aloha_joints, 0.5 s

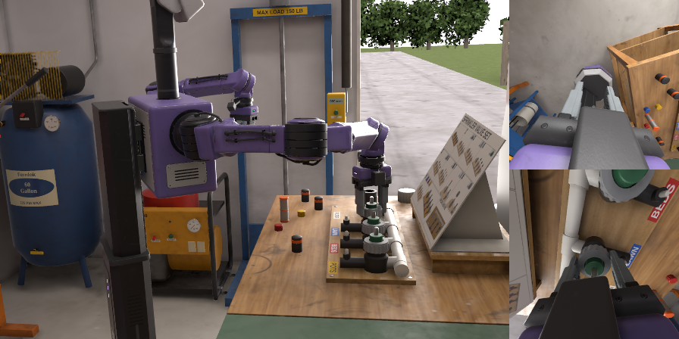R joints 98 60 76 97 -57 -99 161, 522 -309 74, 0 0 -100, -100 7 0, 57. L joints 132 80 62 126 -37 -119 116, 390 310 186, 0 0 -100, 50 -87 0, 41. Torso joints 752. Base. Camera -309 -1578 553, 35 91 -23, 93 -37 -4
[2.298, 1.389, 1.076, 2.206, -0.637, -2.073, 2.024, 0.44, 1.706, 1.048, 1.323, 1.699, -0.993, -1.725, 2.811, 0.60, 0.752, 0.000, 0.000, 0.000]

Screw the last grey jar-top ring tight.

[2.298, 1.389, 1.076, 2.205, -0.638, -2.073, 2.024, 0.44, 1.711, 1.047, 1.316, 1.698, -0.992, -1.721, 2.854, 0.71, 0.752, 0.000, 0.000, 0.000]
